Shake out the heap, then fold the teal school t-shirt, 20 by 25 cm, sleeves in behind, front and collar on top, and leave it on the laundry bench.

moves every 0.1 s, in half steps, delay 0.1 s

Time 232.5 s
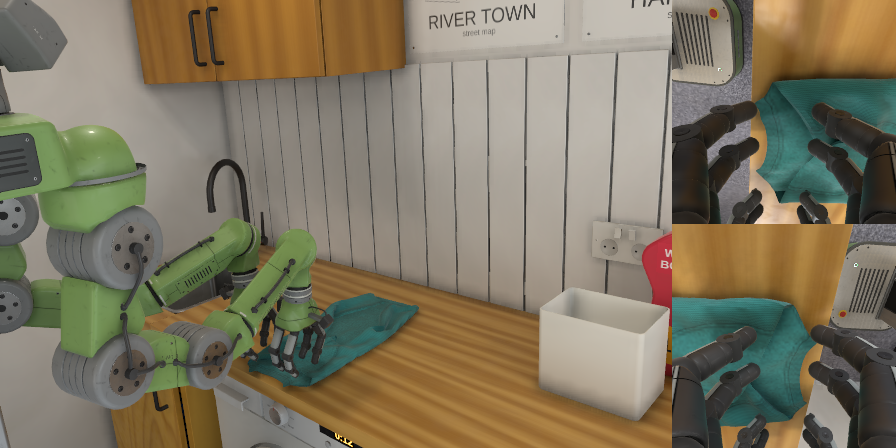C516 R469657539492599506438500422045t519470646i518531647m482530647r482469647e435614471 L446657557508599493562501578045t518531646i518469647m482469647r482531647e375613527

R497518497 L499518498
hold
hold
hold
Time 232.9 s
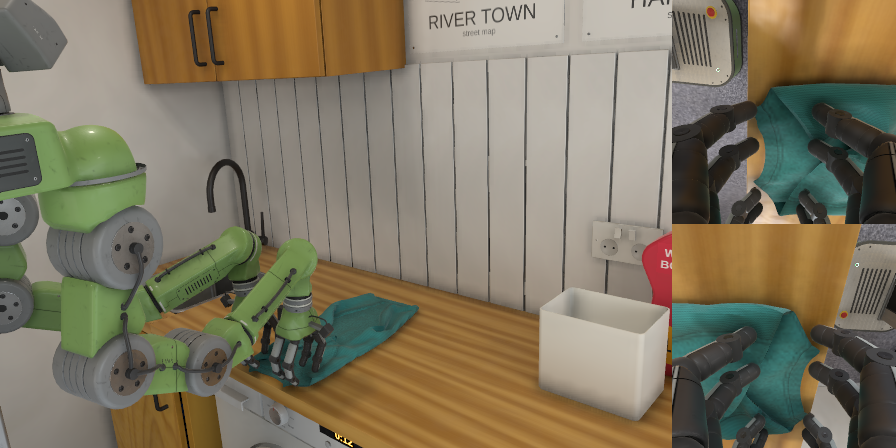C516 R469660538492599507438500422045t519470646i518531647m482530647r482469647e434616470 L446660557508599493562501578045t518531646i518469647m482469647r482531647e374615527

R499504498 L497504500
R499508498 L497508500
R500510500 L499510498
R500508500 L499508498
R499508498 L499508498
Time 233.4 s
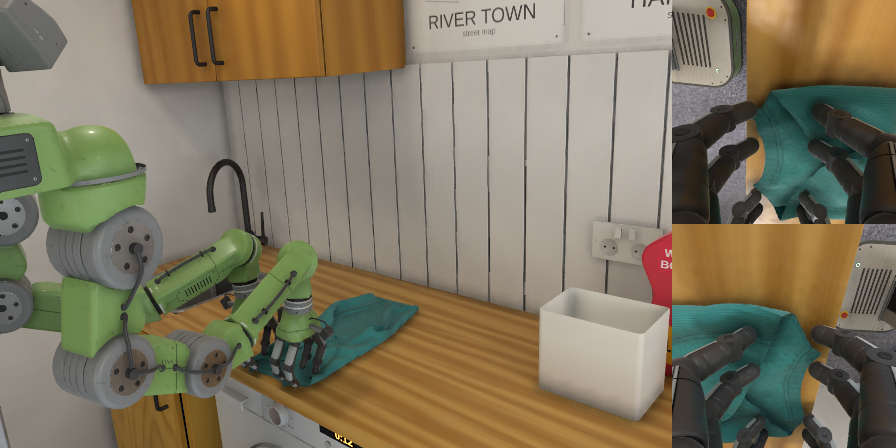C516 R469662538492599507438500422045t519470646i518531647m482530647r482469647e434617470 L446661557508599493562501578045t518531646i518469647m482469647r482531647e374616526

R499508498 L499508498
L499506498
hold
Rt500499501
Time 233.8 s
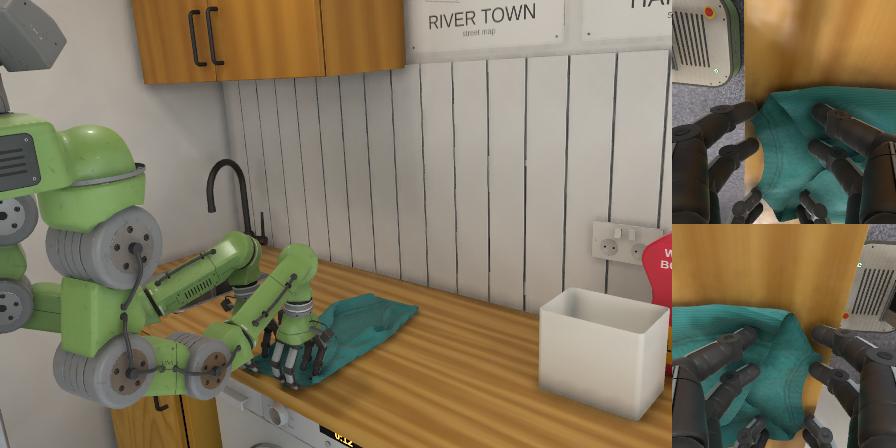C516 R469662538493599507438501422045t519470646i518531647m482530647r482469647e434617470 L446662558508599493562500578045t518530646i518469647m482469647r482531647e374616526

R499504498
Rt500501501i500496500m500497500r500503500 Lt500498501i500503500m500504500r500497500
Rt500504500i500494500m500495500r500505500 Lt500496501i500505500m500506500r500495500
Rt500505500 L497504497r500494500
Rt500505500i500494500m500495500r500505500 Lt500495500i500505500m500506500r500494500
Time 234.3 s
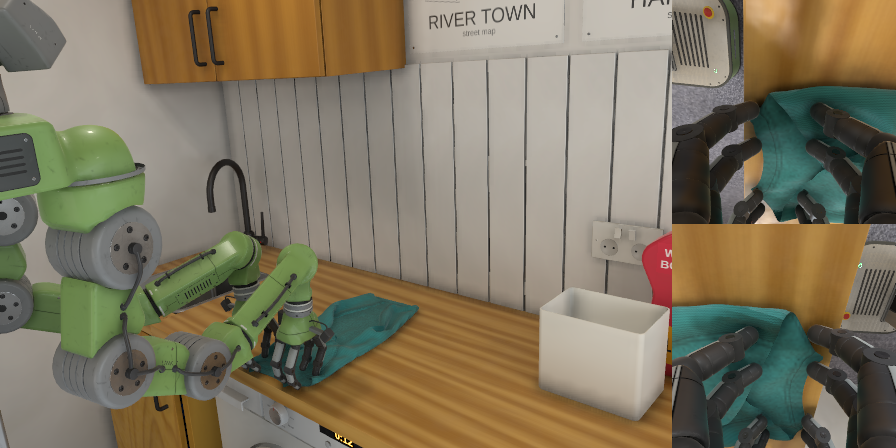C516 R469662539493599507438501422038t519473647i518526647m482527647r482473647e434617470 L446662558508599494562500578039t518528647i518473647m482474647r482527647e374616526

Rt500505500i500494500m500495500r500505500 Lt500494500i500505500m500506500r500494500
Rt500505500i500494500m500495500r500505500 Lt500494500i500505500m500506500r500494500
Rt500505500i500494500m500495500r500505500 Lt500494500i500505500m500506500r500494500
Rt500505500i500494500m500495500r500505500 Lt500494500i500505500m500506500r500494500
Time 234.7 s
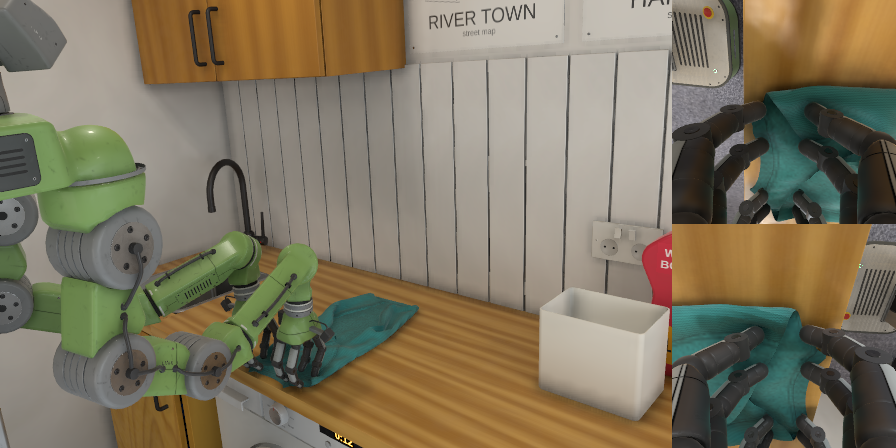C516 R469662539493599507438501422026t518478646i518520647m482521647r482478647e434617470 L446662558508599494562500578029t518523647i518478647m482480647r482520647e374616526

Rt500505500i500494500m500495500r500505500 Lt500494500i500505500m500506500r500494500
Rt500505500i500494500m500495500r500505500 Lt500494500i500505500m500506500r500494500
Rt500505500i500494500m500495500r500505500 Lt500494500i500505500m500506500r500494500
Rt500505500i500494499m500495500r500505500 Lt500494500i500505500m500506500r500494500
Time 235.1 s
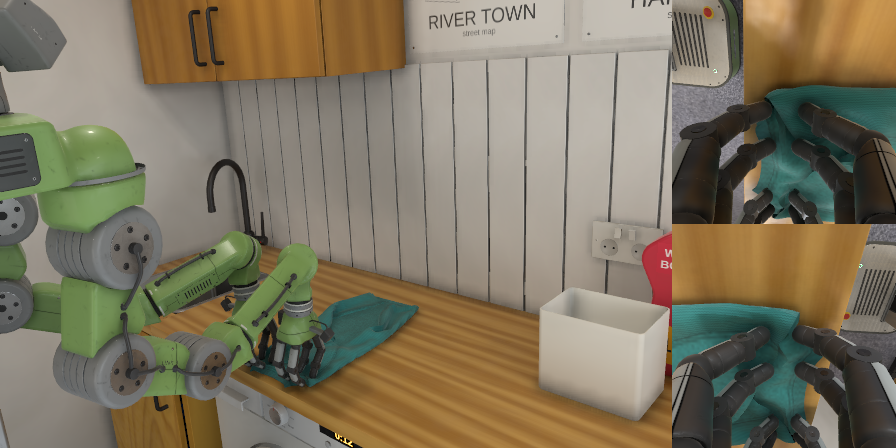C516 R469662539493599507438501422015t518483646i518513647m482516647r482484647e434617470 L446662558508599494562500578018t518518647i518483647m482487647r482513647e374616526

Rt500504500i500494499m500495500r500505500 Lt500494500i500506500m500506500r500494500
Rt500504500i500494499m500495500r500505500 Lt500499500i500506500m500506500r500494500
Rt500505500i500495500m500495500r500505500 Lt500500499i500507499m500506499r500494499
Ri500495500m500495500r500505500 Li500507499m500507499r500494499
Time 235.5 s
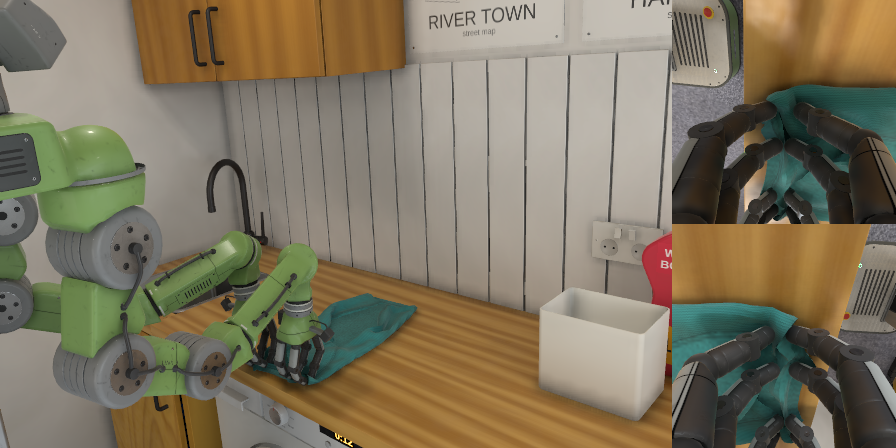C516 R469662539493599507438501422006t518486647i518509647m482510647r482489647e434617470 L446662558508599494562500578012t518516647i518487647m482492648r482508648e374616526

Rt500499500i500494500m500495500r500506500 Li500507499m500508499r500493499
Rt500499500i500493499m500494500r500506500 Li500507499
Ri500492499m500494500r500506500 Li500507499m500503498r500497498
Rm500493499r500508499 Li500507499
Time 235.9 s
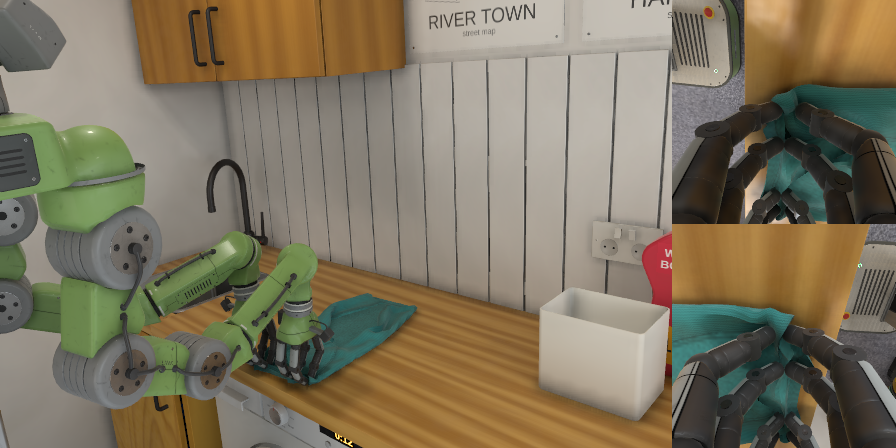C516 R469662538493599507438501422004t518486647i518506648m482507648r482492648e434617470 L446662557508599493562500578009t518517647i518492647m482493649r482508649e374616526

Rt500506498i500489495m500489495r500511495 Lt500499500i500507499
Rt500516494i500476486m500476486r500525486 Li500507499
Rt500525487i500465475m500464475r500536475 Lt500494498i500509495m500511495r500489495
Rt500526486i500463473m500462473r500538473 Lt500485494i500522487m500524487r500476488
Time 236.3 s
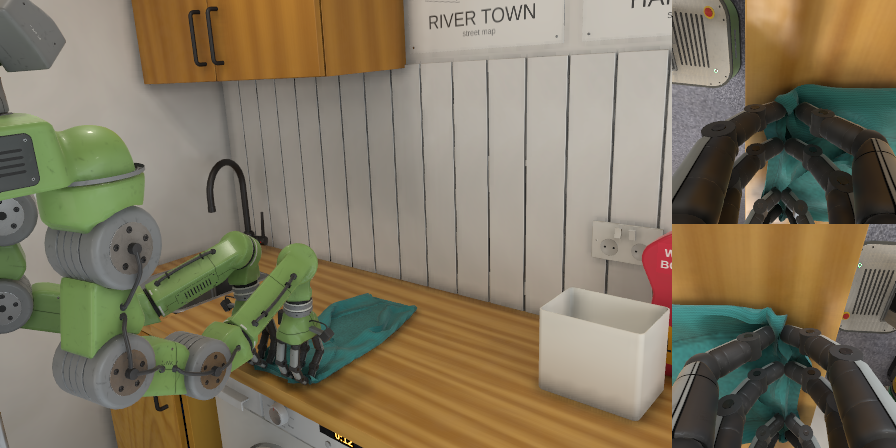C516 R469662538493599507438501422001t518487646i518504648m482506648r482493648e434617470 L446662557508599493562500578005t518516647i518495648m482493648r482508647e374616526

Rm500463474 Lt500477489i500532478m500535477r500465478
Rt500525487i500464474m500466476r500534476 Lt500477488i500532478m500537475r500463476
hold
Li500531478
hold
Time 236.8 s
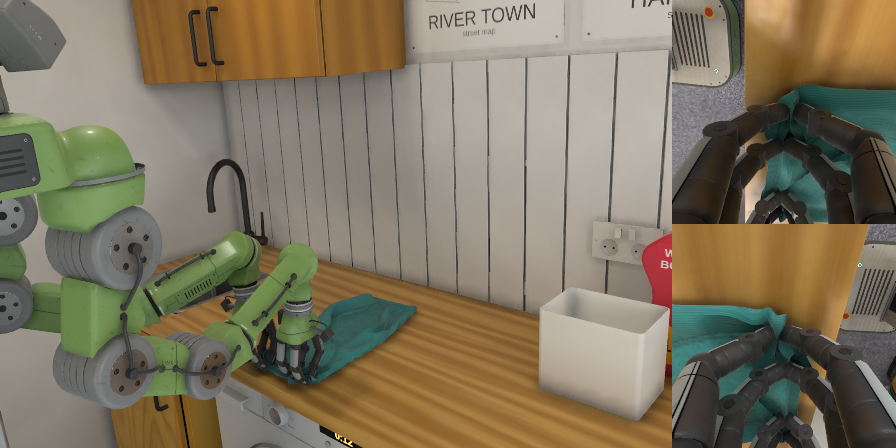C516 R469662538493599507438501422001t518487646i518504648m482504647r482495647e434617470 L446662557508599493562500578000t518514645i518497646m482493647r482507647e374616526

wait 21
R497500497 L497498500
R497494497 L497492500
R499484498501500502500e500486500 L497484500e501498502
R500476500e502490499 L499476498e504490505
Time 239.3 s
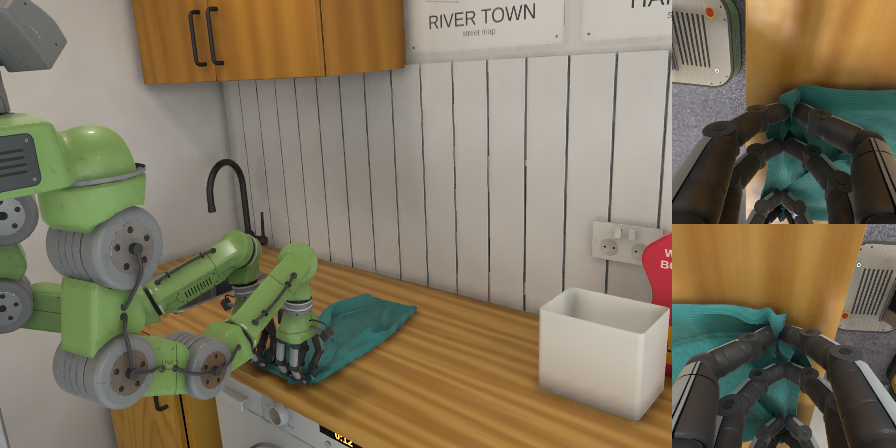C516 R469661538492599507438501422001t518487646i518504648m482504647r482495647e434616470 L445661558508599493562501578000t518514645i518498645m482493647r482507647e374616526

R499472498 L499472498499500498500
R499472498 L499472498
R500472500501500502500 L500470500499500498500
R500472500 L500472503
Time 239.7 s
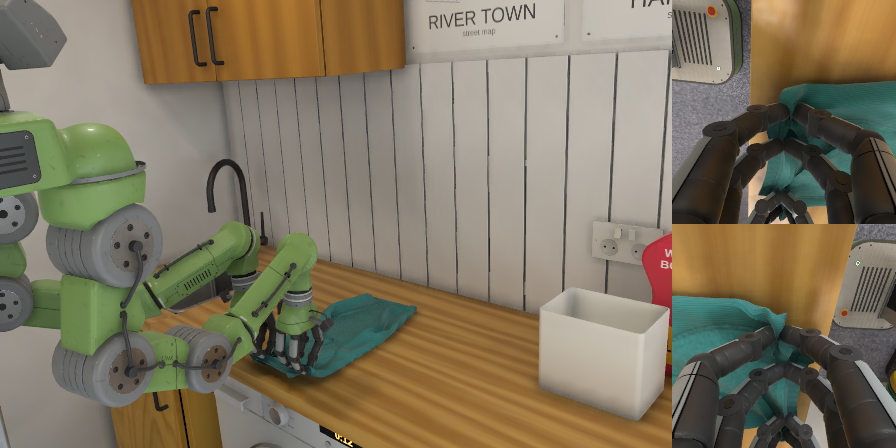C516 R469655539492599508438501422001t518487646i518504648m482504647r482495647e435614470 L446655558509599492562501578000t518514645i518498645m482493647r482507647e374613527

R501472502501500502500 L500474503499500498500
R501474502 L501472502
R501472502502500499500 L501472502500500497500
R500472503504500499500 L501472502
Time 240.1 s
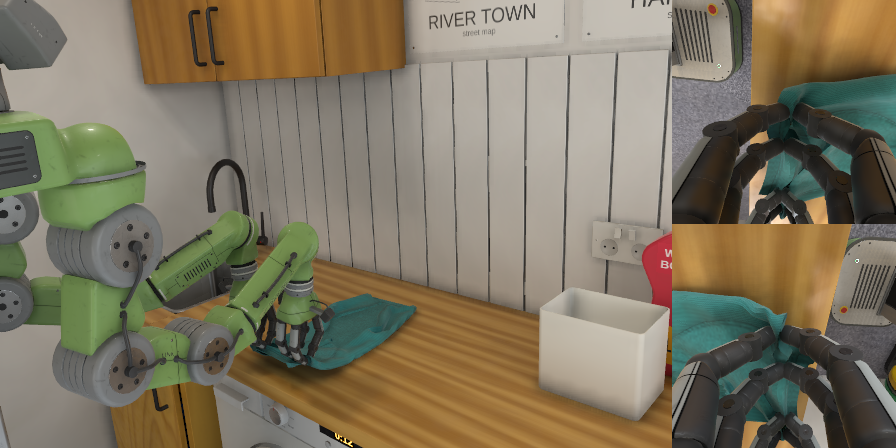C516 R470650539491599509438502422001t518487646i518504648m482504647r482495647e436611471 L446649558510599492562500578000t518514645i518498645m482493647r482507647e375610528

R501472504504500499500 L501472504502500496500
R503474503503500497500 L504472505502500496500
R504474505503500497500 L504474505502500496500
R505476506503500497500 L504476507503500497500
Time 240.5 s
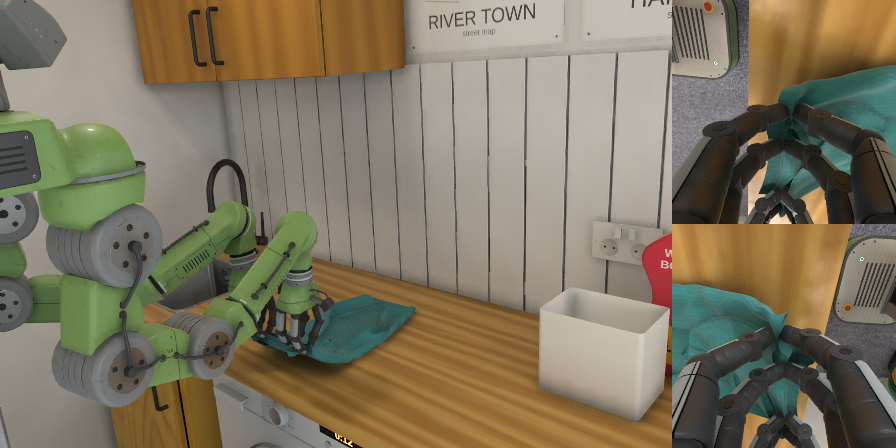C516 R471644540492599512438505422001t518487646i518504648m482504647r482495647e436609472 L447644559513599493562498578000t518514645i518498645m482493647r482507647e376608528

R509476511505500496500 L506478510503500497500
R510480512 L510480512505500496500
R512482514503500497500 L512482514
R513484515503502497500 L511484517503500497500
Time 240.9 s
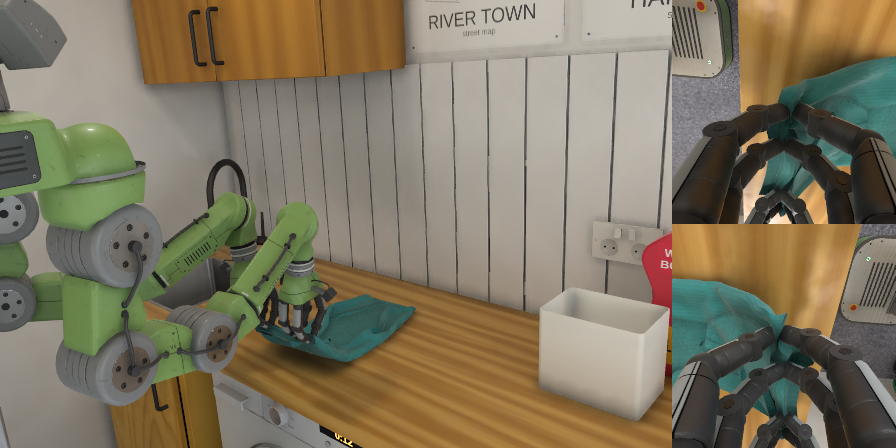C516 R473640543494599514438507422001t518487646i518504648m482504647r482495647e438607474 L449640562515599496562494578000t518514645i518498645m482493647r482507647e377606529

R513486518503502497500 L513486518503500497500
R513490518503500497500 L513490518503500497500
R513492518503500497500 L514492517
R514492517503500497500 L514492517502498496500
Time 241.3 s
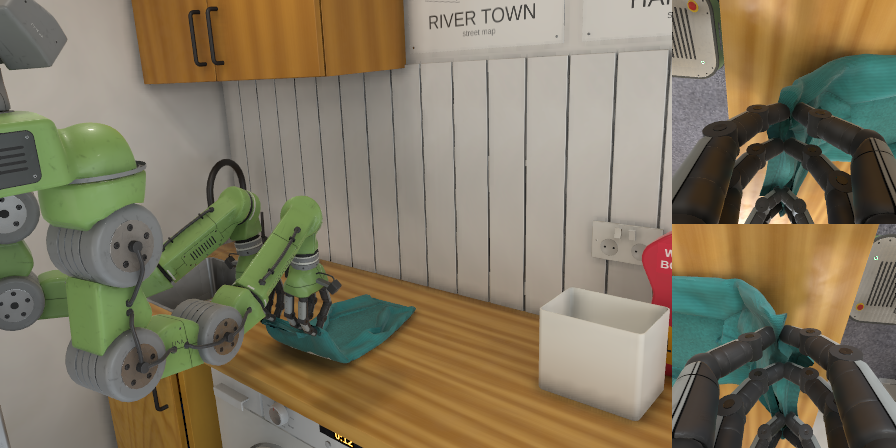C516 R476638547496599516437510423001t518487646i518504648m482504647r482495647e440606477 L453638566516599497562493578000t518514645i518498645m482493647r482507647e381604532

R512494514 L510494515
R508496509502500499500 L506496510503500497500
R504496505 L504496505
R500498500
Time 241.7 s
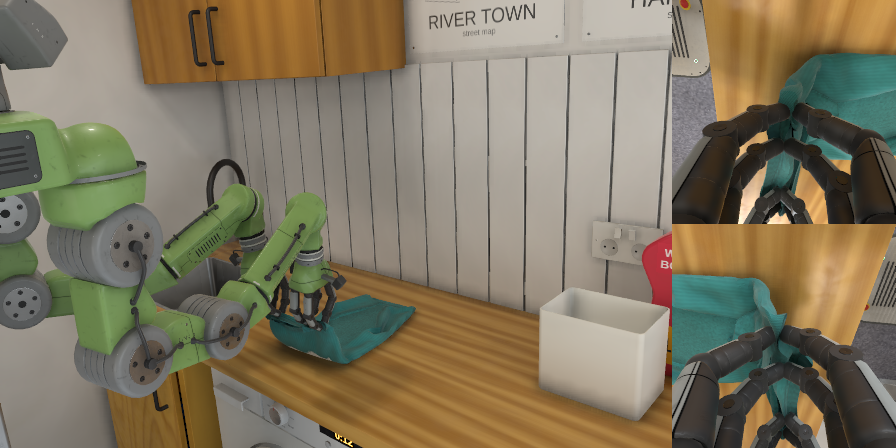C516 R478637550496599517438511423001t518487646i518504648m482504647r482495647e441605479 L455637569517598498561491578000t518514645i518498645m482493647r482507647e382604533

hold
hold
hold
hold
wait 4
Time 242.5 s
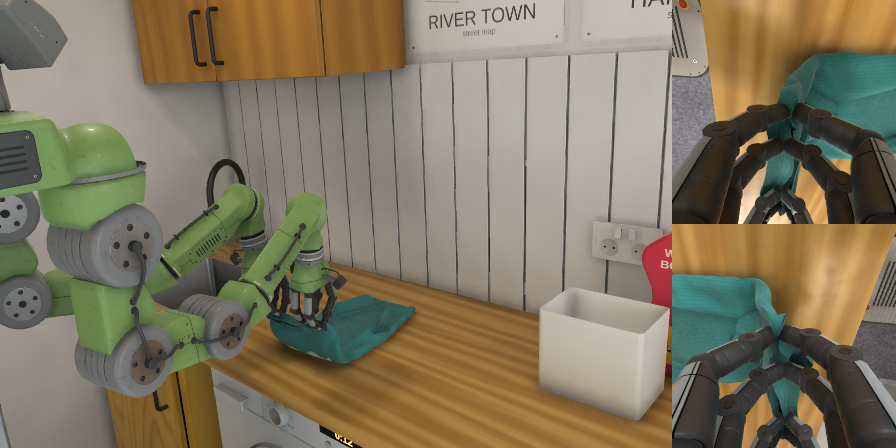C516 R478637550497598517438511423001t518487646i518504648m482504647r482495647e441605479 L455637569518598498561490578000t518514645i518498645m482493647r482507647e382604533

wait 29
R495498494 L495500494
R491498489 L490500488498500501500
R485500482498500501500 L485500482
R481500477 L482498479498500501500
R481498477498500501500 L481498477498500501500
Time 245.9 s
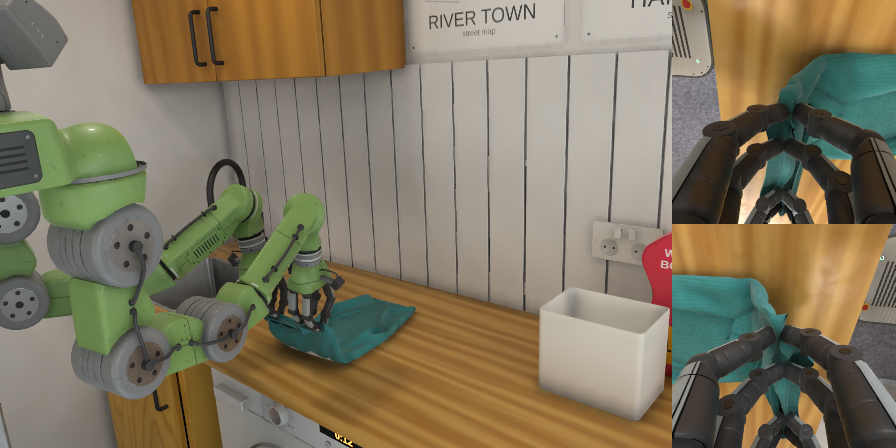C516 R476638548496599516437510423001t518487646i518504648m482504647r482495647e440606477 L453637567517599498561491578000t518514645i518498645m482493647r482507647e380605531

R481500477 L481500477497500503500
R481500477497500503500 L481500477
R481500477 L481500477
R481500477 L481502477498500501500
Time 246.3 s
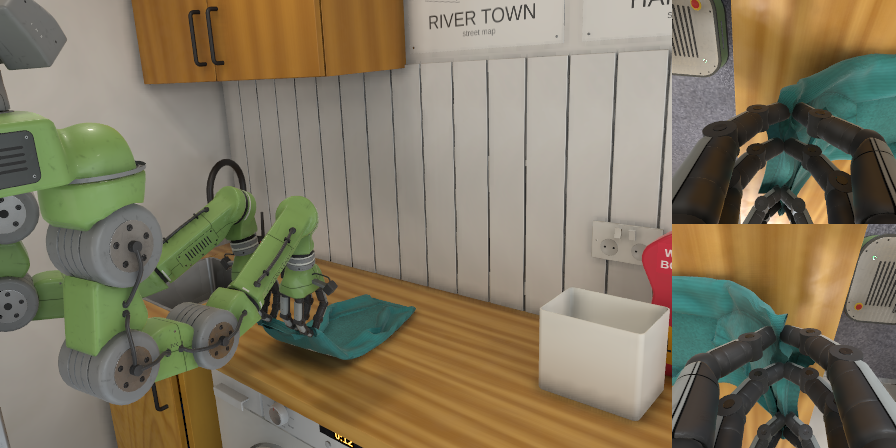C516 R473638543495599515437509423001t518487646i518504648m482504647r482495647e437606473 L449637562516599496561493579000t518514645i518498645m482493647r482507647e376605529

R481500477498498501500 L481502477498500504500
R481500477497498503500 L481500477498502504500
R481500477497500503500 L481500477
R485500482 L485500482498500501500
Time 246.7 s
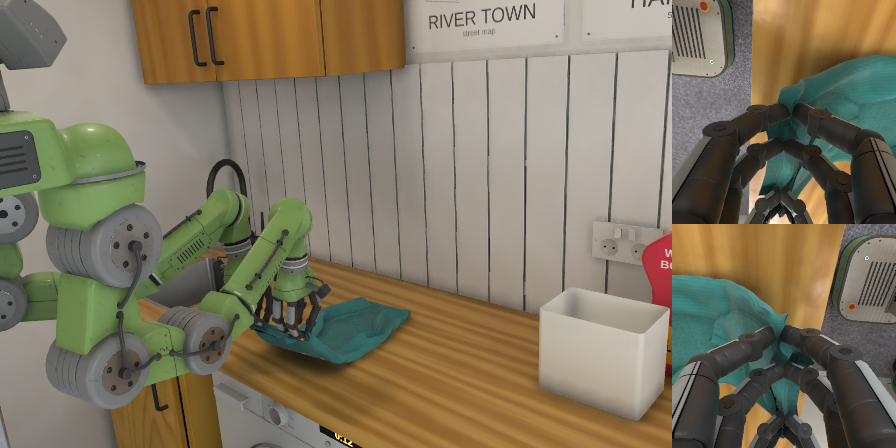C516 R469638538494599514438507422001t518487646i518504648m482504647r482495647e434606469 L445638557514599495562495578000t518514645i518498645m482493647r482507647e373605526

R488500486498500501500 L488500486
L494498492498500501500
R497500497
hold
